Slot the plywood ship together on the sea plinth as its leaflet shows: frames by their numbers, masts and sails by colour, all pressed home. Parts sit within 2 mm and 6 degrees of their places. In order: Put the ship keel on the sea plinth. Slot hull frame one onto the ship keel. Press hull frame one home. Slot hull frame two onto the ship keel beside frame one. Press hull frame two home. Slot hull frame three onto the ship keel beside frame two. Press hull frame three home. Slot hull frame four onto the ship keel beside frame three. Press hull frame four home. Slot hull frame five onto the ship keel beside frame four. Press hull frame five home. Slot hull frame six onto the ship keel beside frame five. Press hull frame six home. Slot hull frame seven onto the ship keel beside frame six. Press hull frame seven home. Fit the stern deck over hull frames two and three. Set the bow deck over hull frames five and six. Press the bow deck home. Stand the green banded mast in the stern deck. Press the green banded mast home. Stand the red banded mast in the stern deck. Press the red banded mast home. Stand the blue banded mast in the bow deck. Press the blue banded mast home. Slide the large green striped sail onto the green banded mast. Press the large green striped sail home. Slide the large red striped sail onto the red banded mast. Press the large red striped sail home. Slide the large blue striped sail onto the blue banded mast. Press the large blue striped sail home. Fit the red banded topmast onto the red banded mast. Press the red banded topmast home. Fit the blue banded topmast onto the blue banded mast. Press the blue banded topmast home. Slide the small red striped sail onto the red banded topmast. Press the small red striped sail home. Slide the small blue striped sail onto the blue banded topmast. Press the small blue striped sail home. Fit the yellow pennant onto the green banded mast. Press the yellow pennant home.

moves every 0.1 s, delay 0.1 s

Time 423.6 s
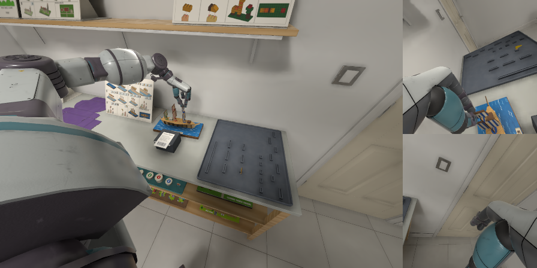C544 R640537275500600500573500568119t521486652i530630654m506630655e645542162 L471611430504600496400504501000t522454653i525435655m509445581e376541350 E548544

L499505500
L499506500
L500506500500500499500
L500507500
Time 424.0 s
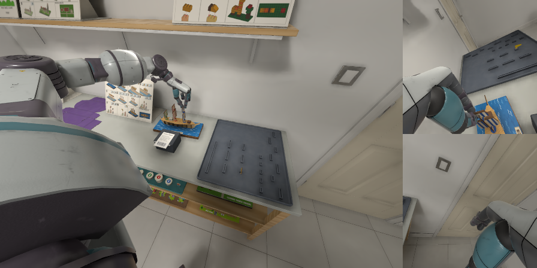C544 R640537275500600500573500568119t521486652i530630654m506630655e645542162 L471613430504600496400504501000t522454653i525435655m509445581e376541350 E548544

L500507500
L500504500
hold
hold
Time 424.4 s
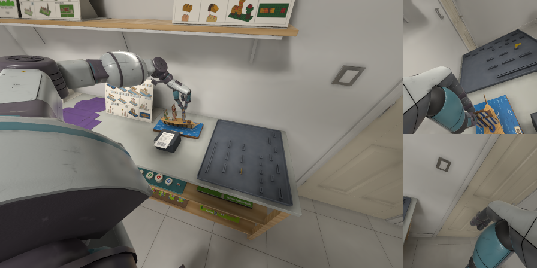C544 R640537275500600500573500568119t521486652i530630654m506630655e645542162 L471615430504600496400504501000t522454653i525435655m509445581e376542350 E548544

Lt501497499i500503499
Lt500499500i500501500
Lt500501500i500499500
Lt500501500
Lt500501500i500499500
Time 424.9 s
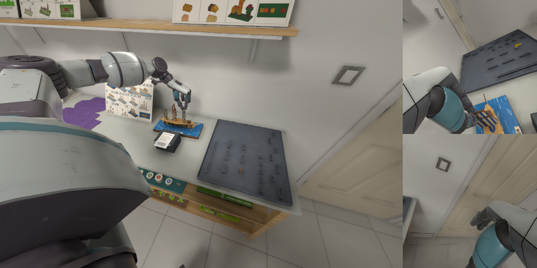C544 R640537275500600500573500568119t521486652i530630654m506630655e645542162 L471615430504600496400504501000t521455654i525434655m509445581e376542350 E548544

Lt500501500i500499500
Lt500505500i499495500m500500501
Lt501508500i499490500m500501506
Lt500508500i498489500m499501508
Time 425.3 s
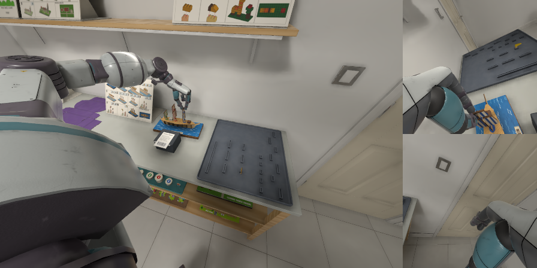C544 R640537275500600500573500568119t521486652i530630654m506630655e645542162 L471615430504600496400504501000t521457654i525432655m509445581e376542350 E548544

Lt500504500m499500507
Lt500500499m500500503
Lt500499500m500500503
hold
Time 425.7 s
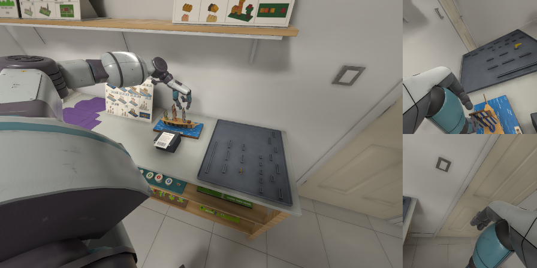C544 R640537275500600500573500568119t521486652i530630654m506630655e645542162 L471615430504600496400504501009t521463653i523421655m509446592e376542350 E548544

Lm500500503
hold
L500499500
L500494500
L500486500
L498484499500497500500
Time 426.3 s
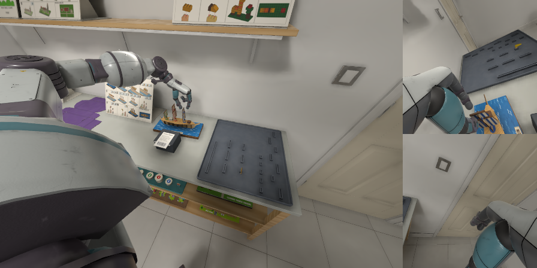C544 R640537275500600500573500568119t521486652i530630654m506630655e645542162 L471612430504600496400504501009t521463654i523421655m509446593e376541350 E548544

L495489496501491499500
L491496493501486497500
L487499490502483496500e474486475
L487500490502482496500e474487473
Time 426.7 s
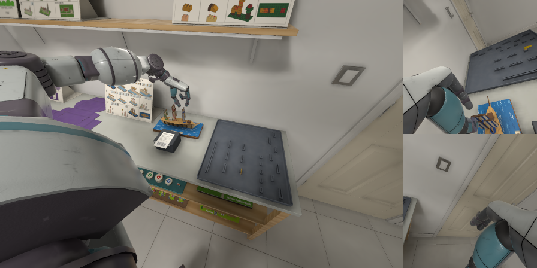C544 R640537275500600500573500568119t521486652i530630654m506630655e645542162 L468609428508600498402507484009t521463654i523421655m509446593e369537343 E548544

L489500491502483497500
L491502493501486498500
L494502495501490498500
L496505497501494498500
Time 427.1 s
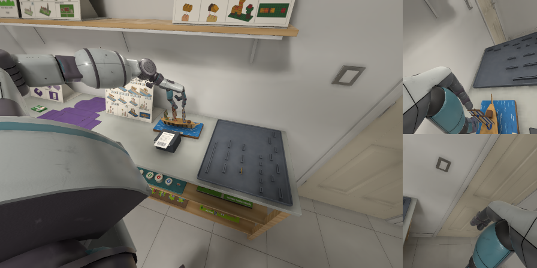C544 R640537275500600500573500568119t521486652i530630654m506630655e645542162 L464609425511599502407511465009t521463654i523421655m509446593e362532335 E548544

L498508499
L499508500
L500504500
hold
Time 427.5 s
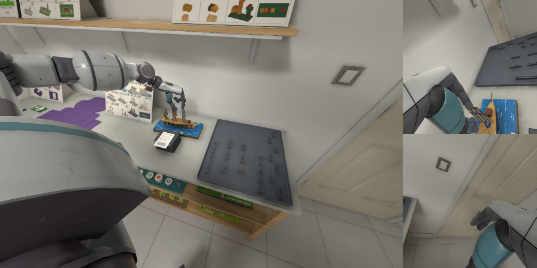C544 R640537275500600500573500568119t521486652i530630654m506630655e645542162 L464612425512599503408512463009t521463654i523421655m509446593e362532334 E548544

hold
hold
L500504501i500501499
L500507501
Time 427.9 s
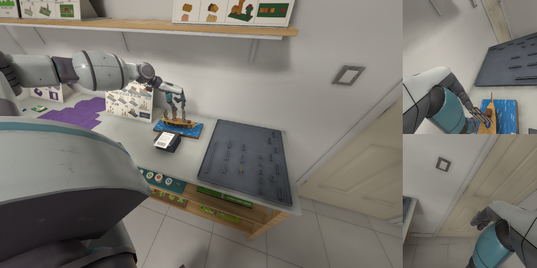C544 R640537275500600500573500568119t521486652i530630654m506630655e645542162 L464612425512599503408513463009t521463654i523421655m509446593e362532334 E548544

L500509500
L499510500
L499510500
Li500499501
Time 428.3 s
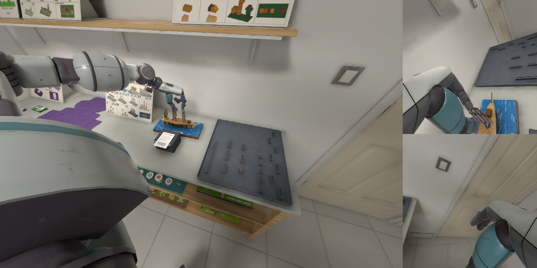C544 R640537276500600500573500568119t521486652i530630654m506630655e645542162 L464612425513599504408514463008t521463654i524422654m509446593e362532335 E548544

hold
Li500498501
hold
L499508500
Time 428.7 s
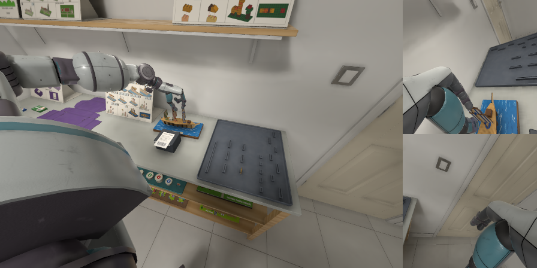C544 R640537275500600500573500568119t521486652i530630654m506630655e645542162 L464612425513599504408514463009t521463654i523421655m509446593e362532335 E548544

L499502500
L500493501
L500480501
L500469501i500501500
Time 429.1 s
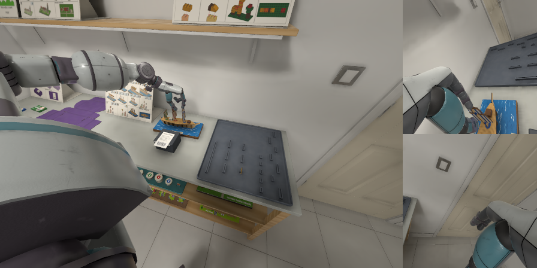C544 R640537275500600500573500568119t521486652i530630654m506630655e645542161 L464609425512599503408513463010t521463654i523420655m509446593e361531333 E548544

L500470499
L500478499
L500489500
L500497501
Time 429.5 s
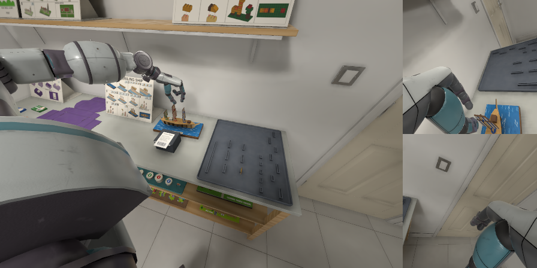C544 R640537275500600500573500568119t521486652i530630654m506630655e645542162 L464599425512599503408512463009t521463654i524421655m509446593e360530333 E548544

hold
hold
L500493500
L500485500
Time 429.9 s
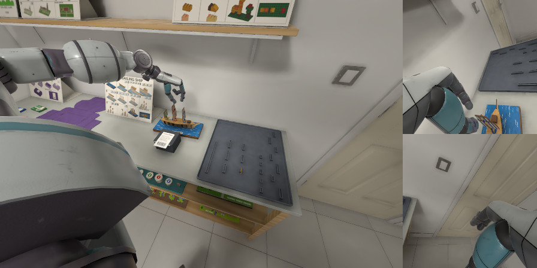C544 R640537275500600500573500568119t521486652i530630654m506630655e645542162 L464599425512599503408512463009t521463654i524421655m509446593e360530332 E548544

L500475500
L500469499
L501465500e498501498
L501467500
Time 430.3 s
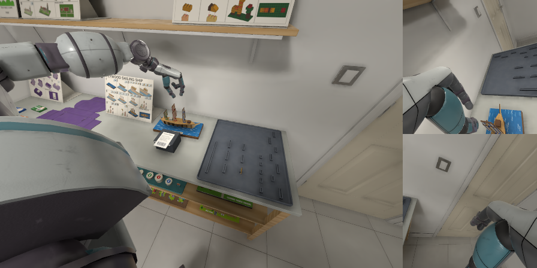C544 R640537275500600500573500568119t521486652i530630654m506630655e645542162 L464587425512599503408512463009t521463654i524421655m509446593e360529331 E548544

L500473501
L500482500
L500491500
hold
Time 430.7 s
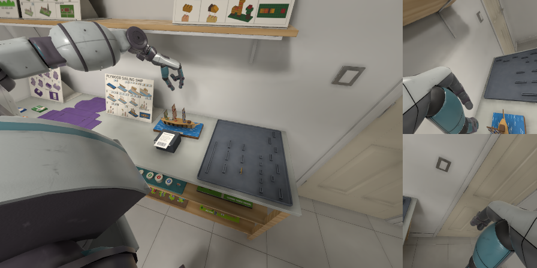C544 R640538276500600500573500568119t521486652i530630654m506630655e645542162 L464579425512599503408512463009t521463654i524421655m509446593e359529331 E548544

L500500501
hold
R500501500 L500501500
R501508501e501509502 L500508500e501499500
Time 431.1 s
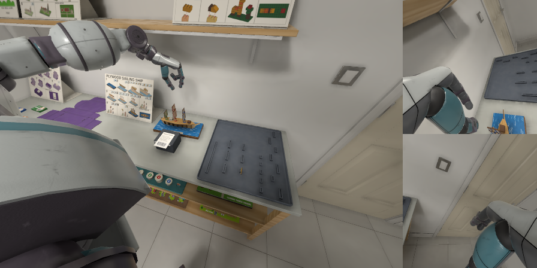C544 R640538276500600500573500568119t521486652i530630654m506630655e645542162 L464579425512599503408512463009t521463654i524421655m509446593e360529331 E548544

R501518501499500501500e503521505 L500517500499500501500e503501500
R501527501e505530506 L500525500e504504500
R501528501e505532505 L501528501e504507499
R501525500e504531504 L500525500e503510498
